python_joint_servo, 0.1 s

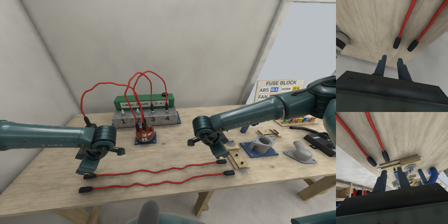R joints 104 41 -124 120 -104 99 -9, 383 -286 81, 5 -60 -80, 100 -1 8, 30. L joints 97 40 -117 119 -108 105 -11, 389 276 78, 8 62 -78, -100 4 -7, 30. Torso joints 336. Base. Camera 117 -12 501, 81 -11 -58, -13 -99 0
right.servo_j([1.817, 0.709, -2.157, 2.094, -1.810, 1.732, -0.164])
right.gripper.move(0.030)
left.servo_j([1.701, 0.702, -2.038, 2.076, -1.882, 1.831, -0.198])
left.gripper.move(0.030)
torso.move(0.336)
base.move(0.000, 0.000, 0.000)

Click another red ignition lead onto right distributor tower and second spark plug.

right.servo_j([1.799, 0.682, -2.175, 2.055, -1.775, 1.766, -0.196])
left.servo_j([1.704, 0.669, -2.070, 2.039, -1.839, 1.846, -0.216])
